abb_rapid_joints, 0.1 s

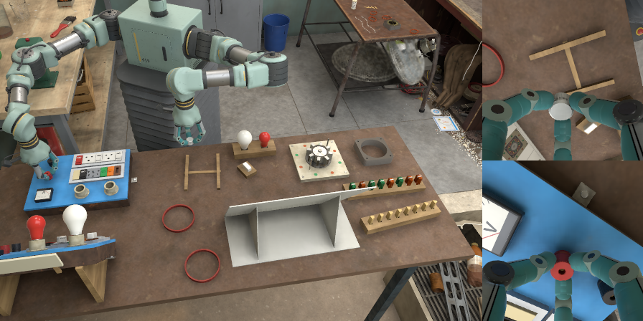R joints 92 21 -102 61 -113 97 -23, 629 -171 875, 0 0 -100, -84 -54 0, 16, tips 0 -16 147, 13 8 146, -14 9 147. L joints 118 60 -107 123 -109 108 -117, 394 290 1000, 0 0 -100, -80 -60 0, 19, tips 0 16 146, 16 -10 146, -16 -9 146. Torso joints 322. Base. Camera 1208 791 1903, -64 -24 -73, -36 93 1
T_ROB_R: MoveAbsJ [92.2,21.3,-102.0,61.2,-112.5,97.1,-22.7], vmax, fine, tool0;
T_ROB_R: g_MoveTo 16.3;
T_ROB_R: Set_thumb [0.0,-16.1,147.1];
T_ROB_R: Set_index [13.3,8.1,146.4];
T_ROB_R: Set_middle [-14.1,9.3,146.8];
T_ROB_L: MoveAbsJ [117.6,59.8,-106.6,122.9,-109.2,108.1,-117.1], vmax, fine, tool0;
T_ROB_L: g_MoveTo 19.4;
T_ROB_L: Set_thumb [0.0,16.0,145.9];
T_ROB_L: Set_index [15.6,-9.5,145.8];
T_ROB_L: Set_middle [-16.3,-9.2,146.0];
Set_torso [321.6];
Set_base [0.0,0.0,0.0];

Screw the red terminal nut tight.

T_ROB_R: MoveAbsJ [90.7,21.3,-98.8,60.9,-116.2,99.4,16.9], vmax, fine, tool0;
T_ROB_R: g_MoveTo 1.2;
T_ROB_R: Set_thumb [0.0,-1.7,140.1];
T_ROB_R: Set_index [-2.1,-1.4,137.4];
T_ROB_R: Set_middle [1.4,-2.6,136.9];
T_ROB_L: g_MoveTo 4.4;
T_ROB_L: Set_thumb [1.0,6.3,142.3];
T_ROB_L: Set_index [2.1,-2.2,138.8];
T_ROB_L: Set_middle [-5.0,-3.1,140.7];
Set_base [0.0,0.1,0.0];
